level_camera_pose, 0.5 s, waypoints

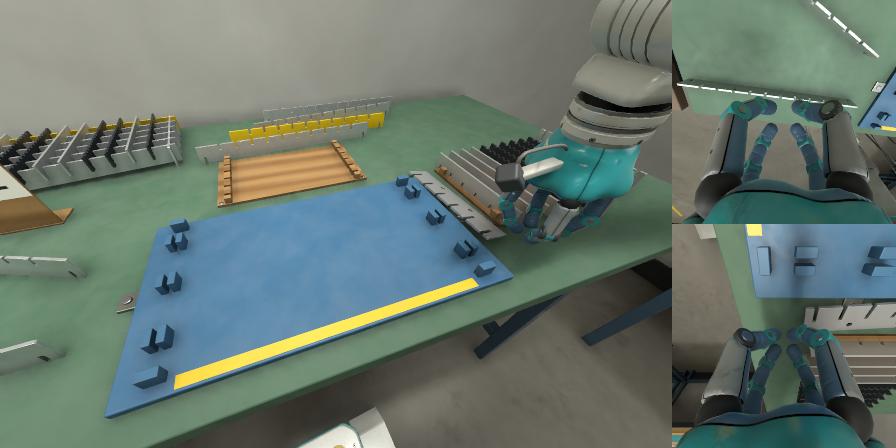R 251 216 217, 11 99 4, 44 -8 89, 14, tips 0 -14 123, 14 0 123, 0 14 123, -13 0 123. L -459 103 58, 0 100 1, 30 0 95, 27, tips 0 21 123, 20 0 123, 0 -20 123, -20 0 123. Base. Head -22 44. Camera 270, 0 69 72, 100 0 0
R563554304511599504544492589014t500500500i500500500m500500500r500500500 L385526265500600501530500595027t500500500i500500500m500500500r500500500 B500500500 E500500

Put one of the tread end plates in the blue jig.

R563562304515599505544489589014i501500500m500501500 Lt500501500i500500501m500500501r500500501
